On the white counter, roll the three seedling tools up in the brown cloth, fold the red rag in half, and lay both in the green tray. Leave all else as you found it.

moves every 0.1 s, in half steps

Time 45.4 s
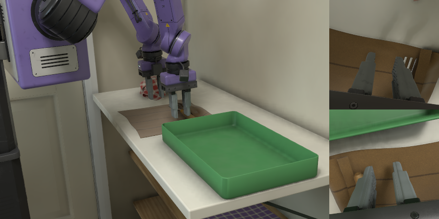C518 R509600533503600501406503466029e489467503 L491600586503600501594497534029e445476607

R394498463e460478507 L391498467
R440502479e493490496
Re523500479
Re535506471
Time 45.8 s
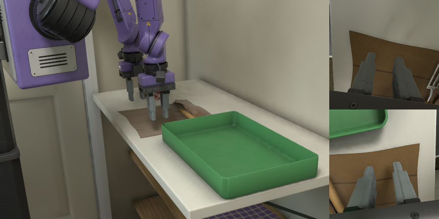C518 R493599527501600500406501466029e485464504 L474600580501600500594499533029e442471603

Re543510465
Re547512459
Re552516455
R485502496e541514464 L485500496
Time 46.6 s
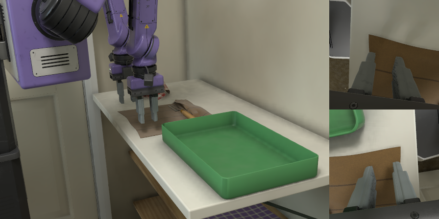C518 R483600524500600500406500466029e488465501 L464600577501600501594499533029e441467595

hold
hold
hold
hold
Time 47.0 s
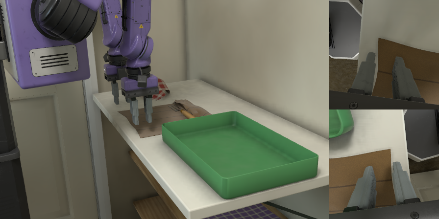C518 R481601523500600500406500466029e485464502 L462601577500600500594500534029e441466593

hold
hold
R498498499 L499498498
hold
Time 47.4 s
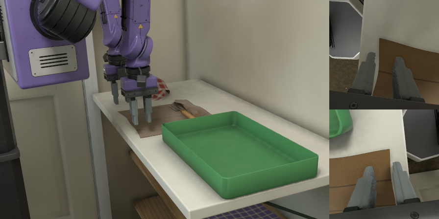C518 R481600523500600500406500466029e485464502 L462600577500600500594500534029e441466594

hold
R498500499
hold
hold
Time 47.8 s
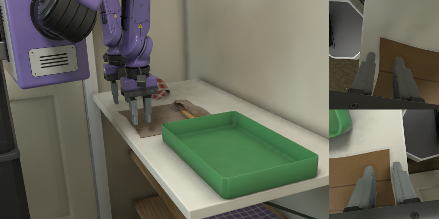C518 R481600523500600500406500466029e485464502 L462600576500600500594500534029e441466593

hold
Re515504490
Re531508478
Re547514466
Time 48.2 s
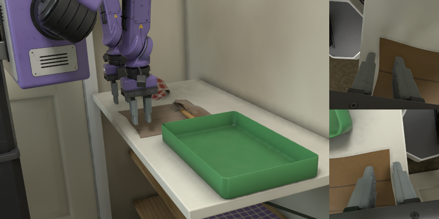C518 R481600523500600500406500466029e487464501 L462600576500600500594500534029e441466593

R500502500e555522462 L500504500
R501522502e541530495 L504524501
R505546504e530542527 L505548504
R505558504 L507558504
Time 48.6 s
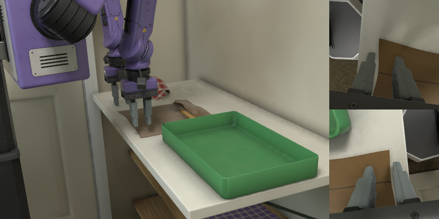C518 R481603523500600500406500466029e494469499 L462603577500600500594500534029e444468591

R505554504 L505554504
R503536503 L503536503
R500518500
hold
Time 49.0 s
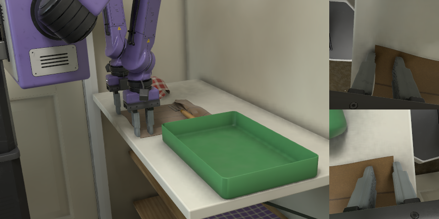C518 R482610524500600500406500466029e495474505 L463610577500600500594500534028e449472586

hold
hold
R501504502499500502490 L502506501500500500490
R501504502500500500490 L502506501500500500490
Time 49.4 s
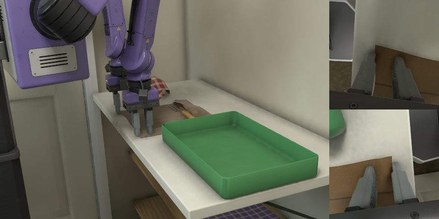C518 R481610524500600500406500466019e495474506 L463610577500600501594499534024e449472586

R502504501500500500491 L502506501500500500490
R502504501500500500491 L502506501498500501490
R502504501500500500494 L502506501498500501492
R502504501500500500495 L500506500498500499495
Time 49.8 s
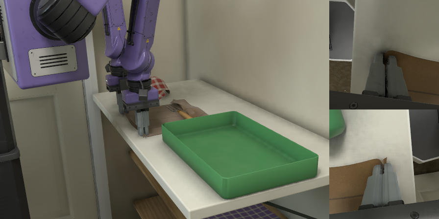C518 R481610524500600500406500466003e494474506 L463610577500600500594500534007e449473587

L500506500500500500500
hold
hold
hold
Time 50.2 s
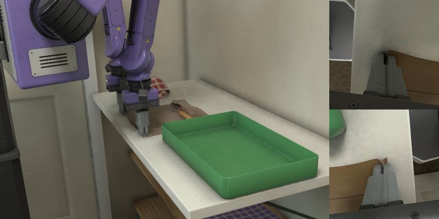C518 R481610524500600500406500466003e494474506 L463610577501600500594499534005e449472586

hold
R502504501
hold
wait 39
R511472505e505480466 L507472504
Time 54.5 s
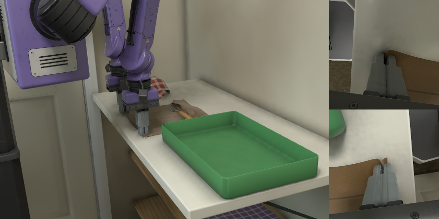C518 R481610524500600500406500466003e494474506 L463610577501600500594499534005e449472586

R521438508 L517440507
R530408513 L526410510
R532398511 L532398511
R540396513 L542396514
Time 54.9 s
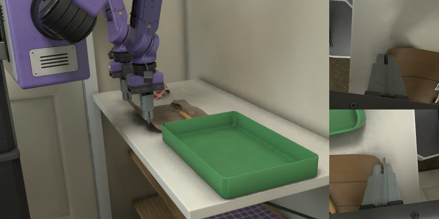C518 R485598526501600500406501467003e497468491 L466599578501600500594499534003e440467599

R553400517499500504500 L555398518499502502490
R570404524 L572404525
R585412529e522510409 L587412529499500504500
R598422534497498503500 L600422535499500504500
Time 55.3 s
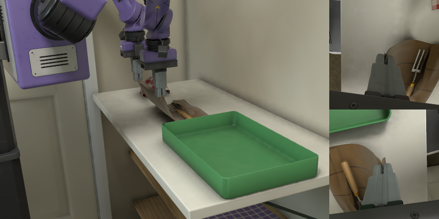C518 R495583529499600500406500467003e500466473 L476583582500600500594500534003e430464610

R608436537496500505500 L610436538498500506500
R616458539496500505500 L615458541498500506500
R621478541498500506500 L621478543498500506500
R625500544498500506500e541552524 L623500543498500506500e565566506
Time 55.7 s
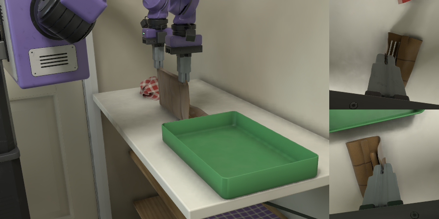C518 R513575535497600499406496466003e505470469 L494575588496600499594504534003e434469614

R623516543498500506500e544562535 L623516543
R618534540498500506500e546570544 L615534541499500504500
R608550537498500506500e542574549 L607550539499500504500
R593568531499500504500e539578553 L593568533499500504500
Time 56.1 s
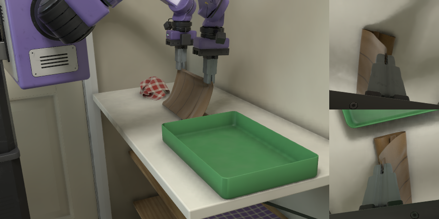C518 R534580543492600497406491466003e512481475 L515580596492600498594508534003e446482613

R580582527499500504500e535582554 L580582527499500504500
R568590524499500504500e530586554 L568592524499500504500
R562594522499500504500e525590551 L562596522499500504500
R555588520 L557590520
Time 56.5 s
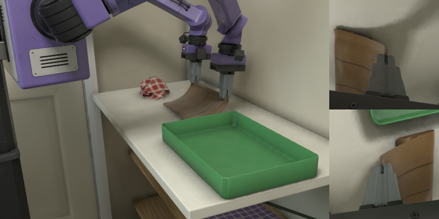C518 R544592546489599496406488467003e517494484 L525592599489599496594511533003e456500610

R551580519 L551580517499500502500
R545568517500500500500 L546568515
R539556515500500500526 L540556513501500498525
R526538510 L528538510
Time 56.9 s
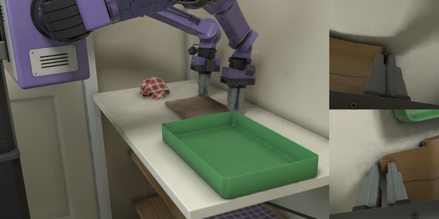C518 R552604549487599496407487466027e519507490 L533604602488599496593513533020e461517603

R515520506501500498500
hold
R503498503501500496500 L504500499
R519488507503500490500 L523488507505500491500
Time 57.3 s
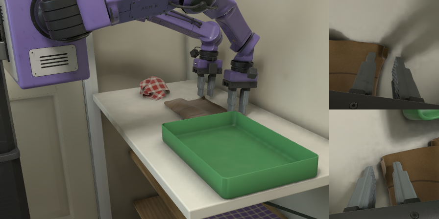C518 R554606550489599496407488466029e518509492 L535606603489599496594512533028e462522601

R532474513504500485500 L541472516507500483500
R524460517505500483500 L529444523507500481500
R499452516504500485500 L499422527505500483497
R461454514503500488500 L450420536503500488497
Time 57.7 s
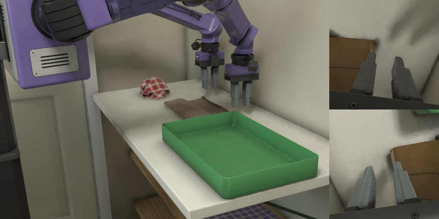C518 R556600552497600499406497466029e518505492 L538598606498600500594502534025e461515603

R430460513502500492503e488436482 L410432547
R404476514504500495500 L382446556
R389490516501500498505 L370454561
R381502516 L368458562e398408579
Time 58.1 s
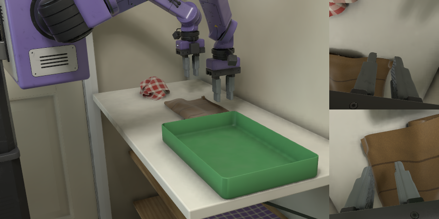C518 R542596555500600500406500466034e516495490 L521589615501600501594499534025e450494617

R379508515 L370462561
R405508512 L399472546499500502497
R442504506 L438484526
hold
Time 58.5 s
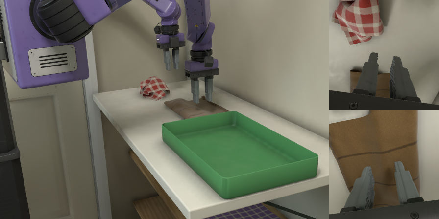C518 R527597556501600499406500466034e512489493 L506584622501600500594499533022e436483625

hold
L500500500
hold
hold
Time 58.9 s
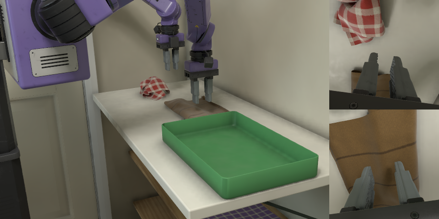C518 R527597556500600500406500466034e512489493 L506584622500600500594500534022e435483626

hold
hold
hold
hold
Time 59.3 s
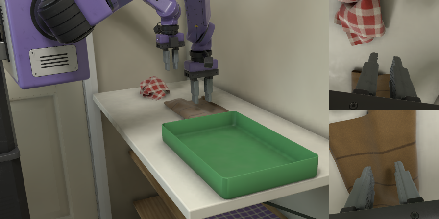C518 R527597556500600499406500466034e512489493 L506584622500600500594500534022e435483626

hold
R502500501 L499500502
hold
L502500501
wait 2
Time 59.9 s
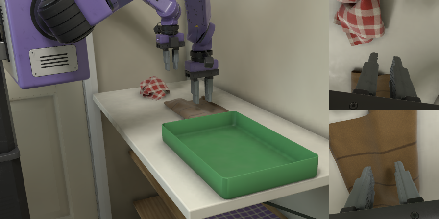C518 R528597556500600499406500466034e512489493 L506584622500600500594500534022e436483626

L500500500
hold
R500508500
R502532501
R502550501
R502552501
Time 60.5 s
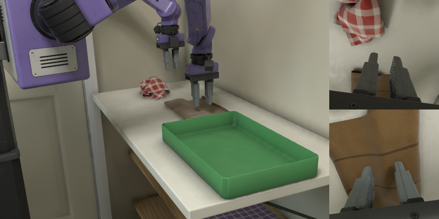C518 R528601556500600499406500466034e512491495 L506584622500600500594500534022e436483626

R500544500
R500536500
R500528500
hold
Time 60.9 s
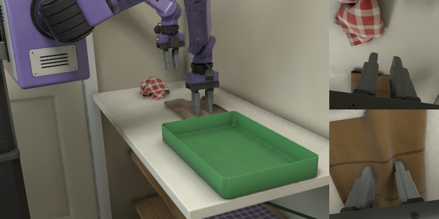C518 R528607557500600499406499466034e513495497 L506584622500600500594500534022e436483626

R498510499
R496508499
R494508498
R494508498501500498490
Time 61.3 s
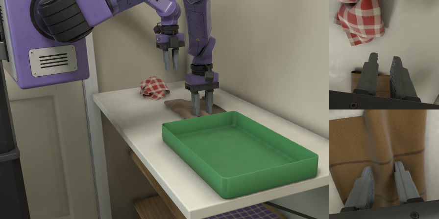C518 R528608556500600500406499466033e513496497 L506584622500600500594500534022e436483626

R497508497501500498490
R499508498501500498490
R500508500500500500490
R500506500500500500490
R500506500500500500490
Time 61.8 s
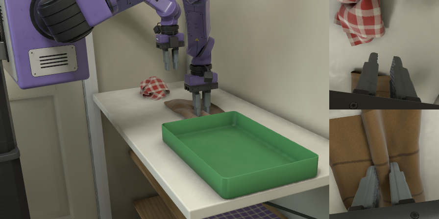C518 R527608556500600500406500466021e513495497 L506584622500600500594500534022e436483626

R500506500500500500490
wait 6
R499486498e501492490
R497464497e499478483
R496442499e496466478
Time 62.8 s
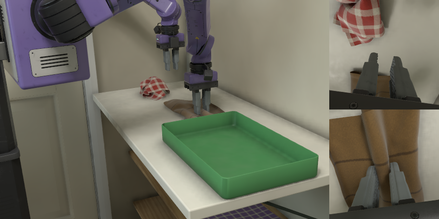C518 R527605556500600500406500466021e513494496 L506584622500600500594500534022e436483626

R496428499
R498420499
R502416501
R503412503
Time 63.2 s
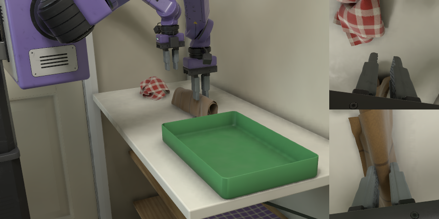C518 R527593556500600500406500466021e511487492 L506584622500600500594500534022e436483626

R508418502
R521456506
R538500513
R551538519
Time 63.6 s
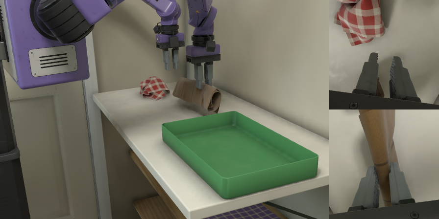C518 R530587557500600500406500466021e510484490 L506584622500600500594500534022e436483626

R559556521
R560560521
R559560521e520572526
R559560521
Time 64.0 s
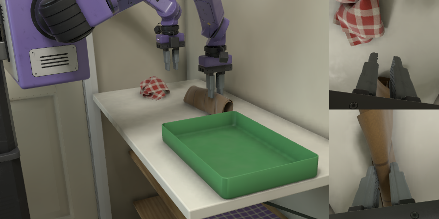C518 R540596561499600499406499466021e513494495 L506584622500600500594500534022e436483626

R559562521
R561562520
R557560518
R540544513
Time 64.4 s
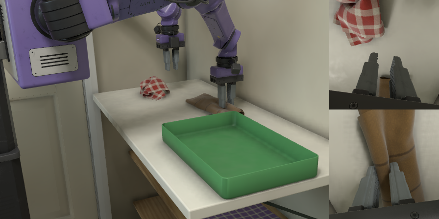C518 R549606564499600500406499466021e515507500 L506584622500600500594500534022e436483626

R523526507501500498510
R510510503501500498509
R502500501
R500480500
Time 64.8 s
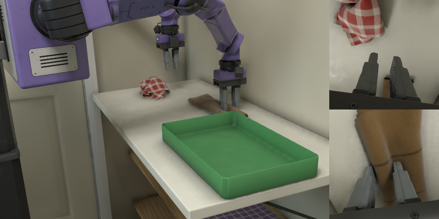C518 R551608565499600500406499466030e515511502 L506584622500600500594500534022e436483626

R496456501
R478430498
R452416501
R421432515e486428490
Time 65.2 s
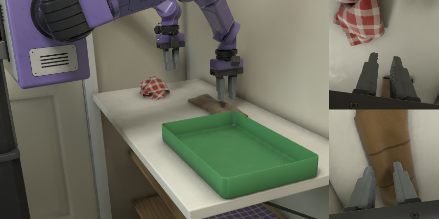C518 R547597565500600500406500466030e514503499 L506584622500600500594500534022e436483626

R396460535500500500503e478446510
R383488552
R377502560
R376508562
